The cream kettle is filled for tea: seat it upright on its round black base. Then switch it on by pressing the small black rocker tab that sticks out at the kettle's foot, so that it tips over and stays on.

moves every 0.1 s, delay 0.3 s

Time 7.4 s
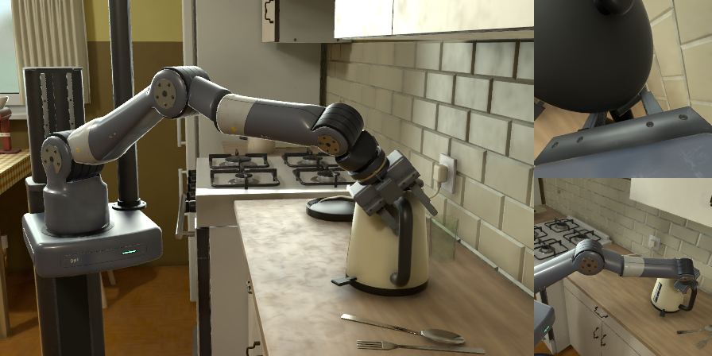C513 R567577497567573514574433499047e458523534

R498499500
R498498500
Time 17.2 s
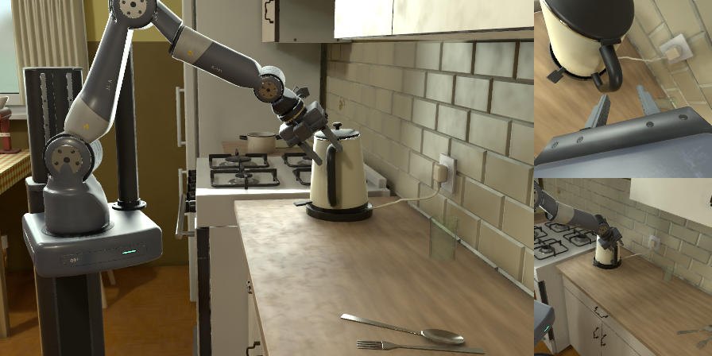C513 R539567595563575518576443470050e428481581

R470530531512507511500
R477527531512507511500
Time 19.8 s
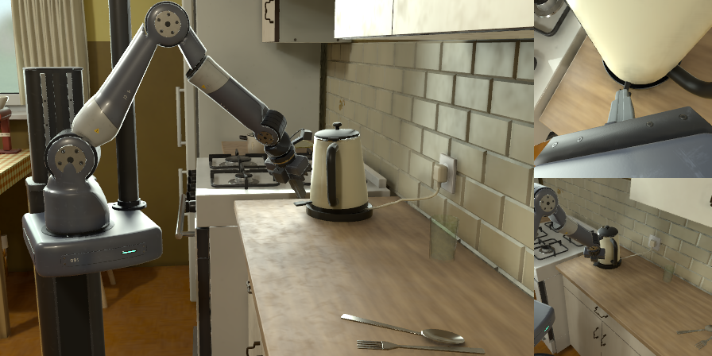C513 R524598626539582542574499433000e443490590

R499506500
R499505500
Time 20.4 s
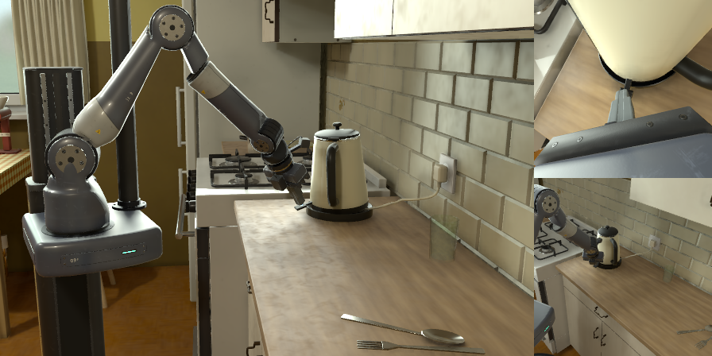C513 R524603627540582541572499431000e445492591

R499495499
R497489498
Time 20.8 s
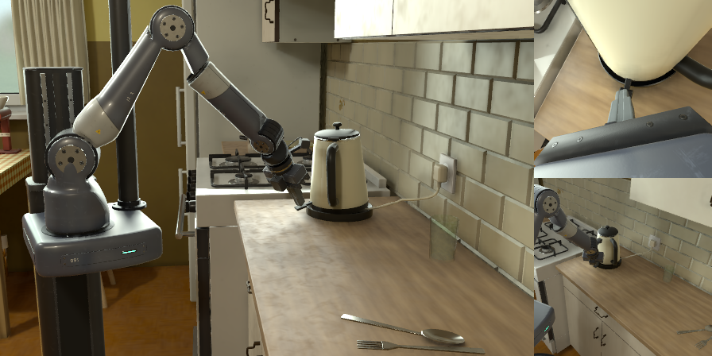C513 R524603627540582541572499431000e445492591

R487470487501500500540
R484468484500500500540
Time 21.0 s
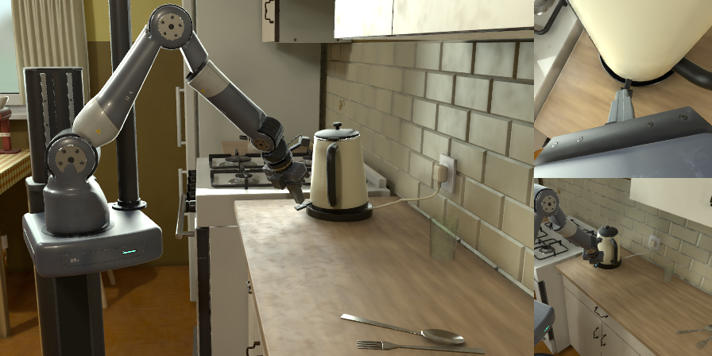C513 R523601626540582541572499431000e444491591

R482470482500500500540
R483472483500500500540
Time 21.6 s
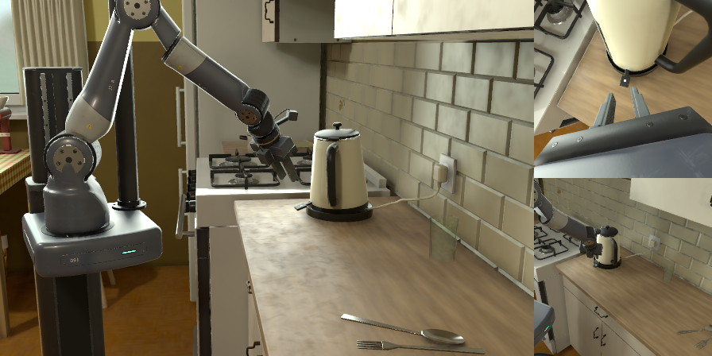C513 R514581617541582541572499431039e425479583

R499500499500500500540
R499499500500500500540
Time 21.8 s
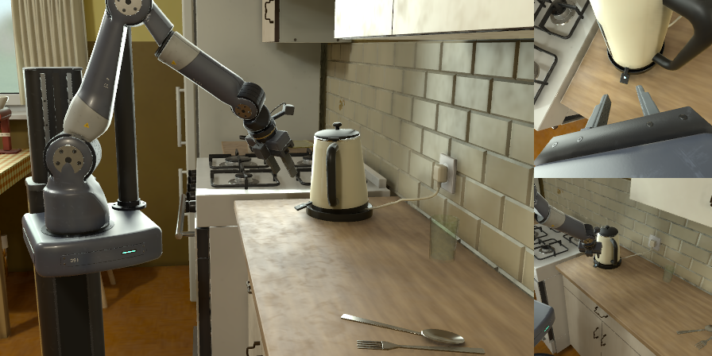C513 R513579615541582541572499431057e423479583

R499499500
hold
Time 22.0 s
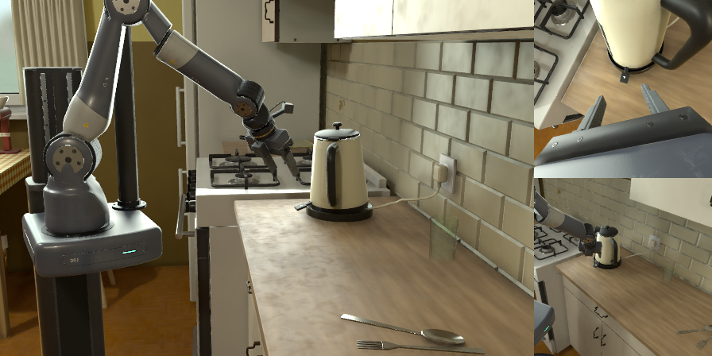C513 R512579615541582541572499431075e423479583

hold
hold
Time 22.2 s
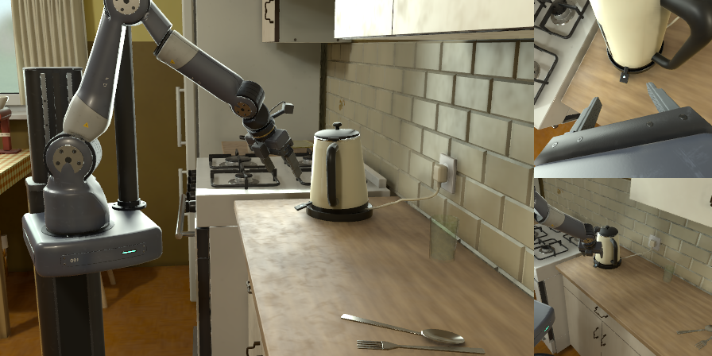C513 R512579615541582541572499431093e423479583

hold
hold
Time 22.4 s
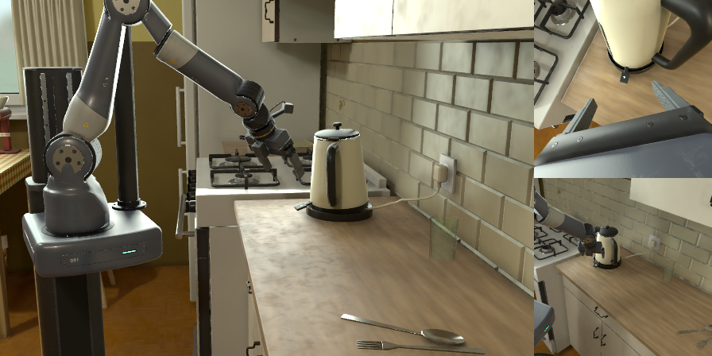C513 R512579615541582541572499431106e423479583

hold
hold
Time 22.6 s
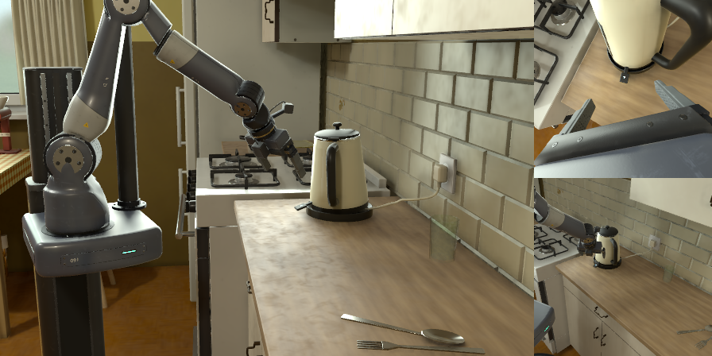C513 R512579615541582541572499431110e423479583

hold
hold
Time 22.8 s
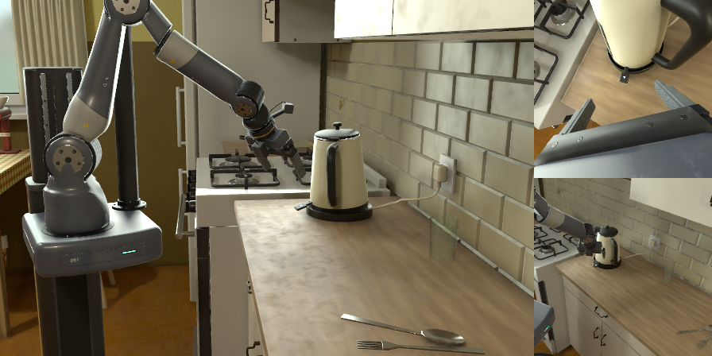C513 R512579615541582541572499431110e423479583

hold
hold
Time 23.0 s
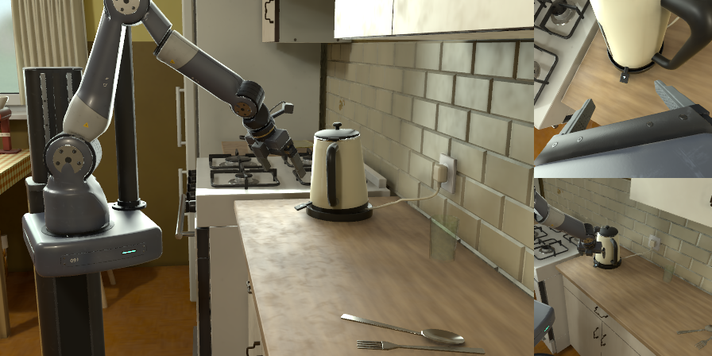C513 R512579615540582541572499431110e423479583

hold
hold
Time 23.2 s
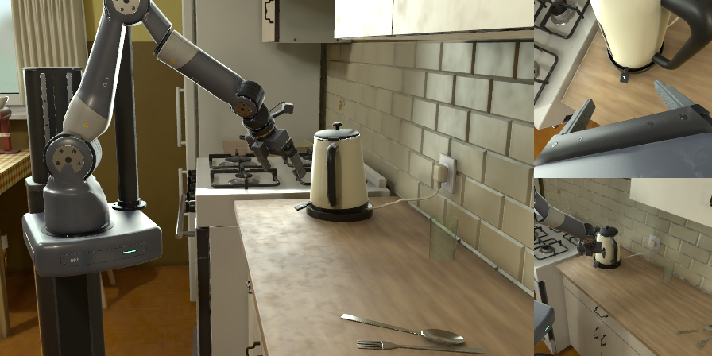C513 R512579615540582541572499431110e423479583

done
